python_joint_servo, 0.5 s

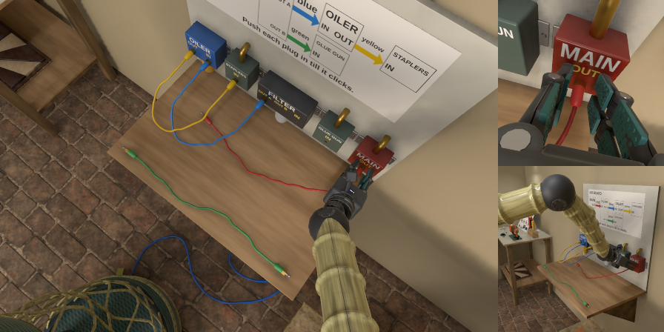R joints 111 20 34 89 10 26 128, 1003 -90 974, 82 24 -52, 29 -96 0, 30. Torso joints 716. Camera 592 -126 1851, 21 24 -95, 81 -59 3
arm.servo_j([1.945, 0.348, 0.587, 1.549, 0.179, 0.460, 2.232])
arm.gripper.move(0.030)
torso.move(0.716)

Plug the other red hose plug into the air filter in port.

arm.servo_j([1.970, 0.370, 0.588, 1.590, 0.162, 0.421, 2.213])
